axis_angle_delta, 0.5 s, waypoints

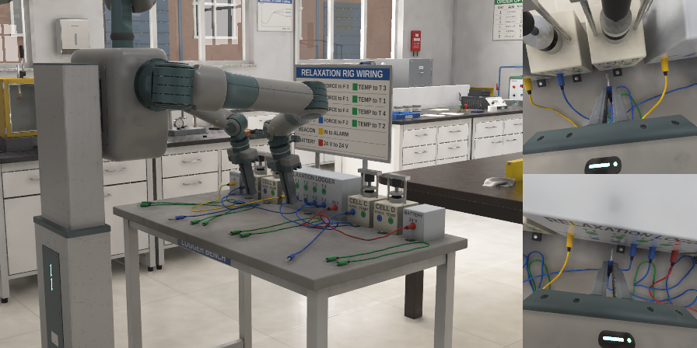R 684 25 52, 26 -1 -97, 0 -100 1, 11. L 684 255 50, 26 0 -97, 0 -100 0, 11. Base. Camera -839 -1772 542, 60 78 -17, 79 -61 -1

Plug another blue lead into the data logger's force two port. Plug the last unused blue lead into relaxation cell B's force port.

right position: 0.3 -0.2 -0.1; rotation: 0.59 -0.31 -0.74 0.2; gripper: 0.0
left position: 0.1 -0.1 0.0; rotation: -0.32 -0.95 0.06 0.1; gripper: 0.0
base: 0.0 0.0 0.0
